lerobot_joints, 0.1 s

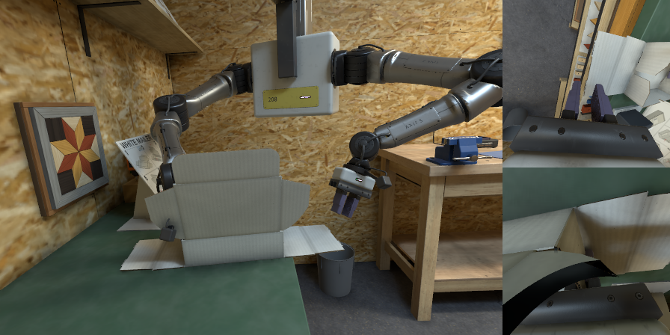R joints 72 13 -104 57 87 -75 16, 595 -111 23, -13 -8 -99, 49 -87 0, 2. L joints 72 60 -115 129 31 -48 123, 379 222 62, 35 -26 -90, 45 -79 41, 20. Torso joints 449. Base. Camera 1078 301 343, -88 -42 -22, -42 91 -6
{"right_j1.pos": 72.5, "right_j2.pos": 13.4, "right_j3.pos": -103.6, "right_j4.pos": 56.8, "right_j5.pos": 87.4, "right_j6.pos": -74.6, "right_j7.pos": 16.1, "right_grip.pos": 3, "left_j1.pos": 71.7, "left_j2.pos": 60.2, "left_j3.pos": -115.5, "left_j4.pos": 128.7, "left_j5.pos": 31.2, "left_j6.pos": -48.0, "left_j7.pos": 123.4, "left_grip.pos": 22, "t1.pos": 449.3, "forward.pos": 0.0, "left.pos": 0.0, "turn_left.pos": 0.0}

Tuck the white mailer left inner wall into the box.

{"right_j1.pos": 71.9, "right_j2.pos": 13.8, "right_j3.pos": -102.5, "right_j4.pos": 56.0, "right_j5.pos": 88.6, "right_j6.pos": -74.3, "right_j7.pos": 14.1, "right_grip.pos": 1, "left_j1.pos": 70.6, "left_j2.pos": 59.7, "left_j3.pos": -115.4, "left_j4.pos": 127.7, "left_j5.pos": 30.3, "left_j6.pos": -47.5, "left_j7.pos": 123.7, "left_grip.pos": 22, "t1.pos": 449.0, "forward.pos": 0.0, "left.pos": -0.1, "turn_left.pos": 0.0}
